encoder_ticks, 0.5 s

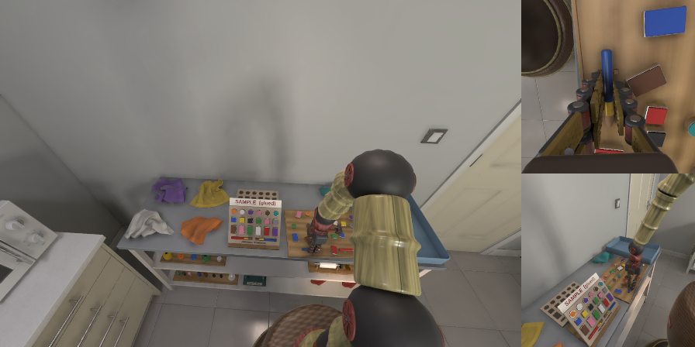R joints 23 8 49 103 0 20 -100, 423 -166 834, 0 0 -100, 97 -22 0, 12. Torso joints 246. Base. Camera 56 171 1743, 70 -16 -69, -22 -98 0
2311,2142,2602,3217,2051,2279,906,12,246,0,0,2048

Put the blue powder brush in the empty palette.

2308,2114,2588,3234,2046,2301,924,9,246,0,0,2048
